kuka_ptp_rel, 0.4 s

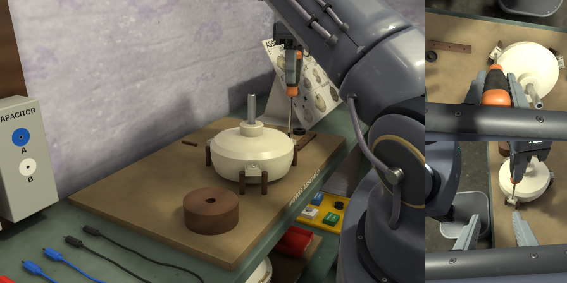R joints 72 9 37 97 15 89 -127, 330 -342 277, 1 70 -71, 100 0 1, 46. L joints -33 63 44 65 -47 86 -99, 380 -210 227, 0 0 -100, -5 100 0, 29. Torso joints 543. Base. Camera 60 577 405, 53 -77 -37, -83 -56 -3

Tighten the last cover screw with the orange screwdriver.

L: PTP_REL {A1 0.48, A2 0.20, A3 0.95, A4 0.25, A5 -0.81, A6 0.19, A7 -7.03}
L: GRIP(0.4)
